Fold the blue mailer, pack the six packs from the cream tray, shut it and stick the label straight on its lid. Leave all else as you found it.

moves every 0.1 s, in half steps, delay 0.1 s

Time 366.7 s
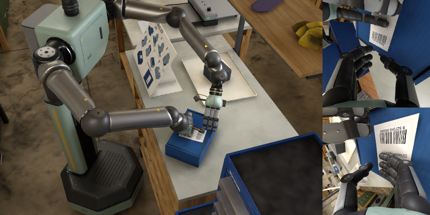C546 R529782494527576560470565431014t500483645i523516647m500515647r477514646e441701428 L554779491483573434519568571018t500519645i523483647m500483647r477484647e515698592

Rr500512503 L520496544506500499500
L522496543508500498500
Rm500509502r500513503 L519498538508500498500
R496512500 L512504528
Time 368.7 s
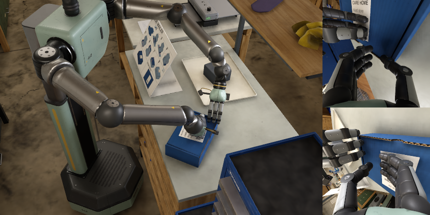C546 R542782491524575561472566430016t500483645i523516646m500516647r477516647e452700438 L560782503485578439520563575018t500519645i523483647m500483647r477484647e516696598

R482506467r500507502
R482506467
R483506468m500501500r500506502
R482506474
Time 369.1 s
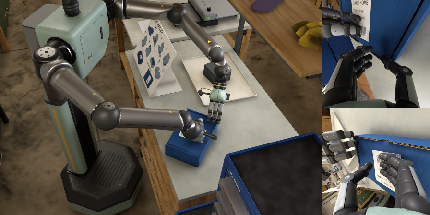C546 R540782484525575561472566430016t500483645i523515646m500516647r477516647e449700434 L560781503485578439520563575018t500519645i523483647m500483647r477484647e516696598

R479506478
R473504491i500500501
R466504502
R464504510
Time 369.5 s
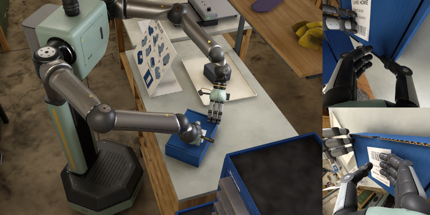C546 R536782481525575561472566430015t500483645i523516647m500516647r477515647e445699431 L560782503485578439520563575018t500519645i523483647m500483647r477484647e516696598

R463504513r500508502
R464504515i500500499
R464506515
R464506515
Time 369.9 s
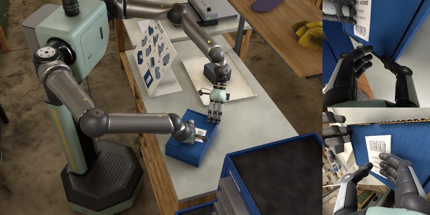C546 R529782483525575561472566430015t500483645i523515647m500516647r477515647e440699427 L560782503485578439520563575018t500519645i523483647m500483647r477484647e516696598

R464506515
R475506508
Rr500509502
hold
